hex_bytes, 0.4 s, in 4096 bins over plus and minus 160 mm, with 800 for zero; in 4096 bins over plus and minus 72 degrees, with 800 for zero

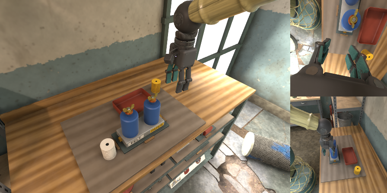R 126 356 495, -1 100 0, -47 0 89, 56. Camera 593, 1 65 76, 100 -1 0

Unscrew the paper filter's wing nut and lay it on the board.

BC08CF7AC80B7FB7497E3
